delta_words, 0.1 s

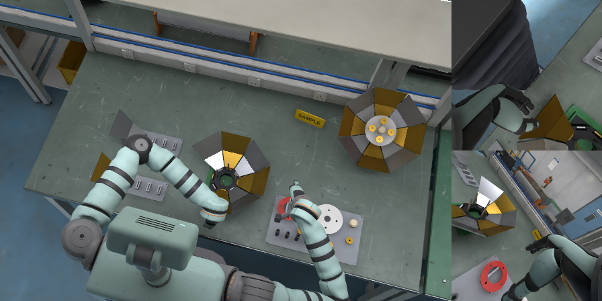R 200 1517 500, 0 100 0, 1 0 100, 81, tips 13 -10 103, 17 85 106, 3 88 105. L -65 1579 483, 16 75 64, 28 -66 70, 17, tips 13 -25 105, 20 -54 105, 5 -54 106. Base. Camera 1718, -1 91 41, 100 1 0

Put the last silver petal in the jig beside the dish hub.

R right 0t500500500i500503499 L left 4 up 7 away 4 tipnear 1 close 1t500499499i500501500m500501499 B500500500
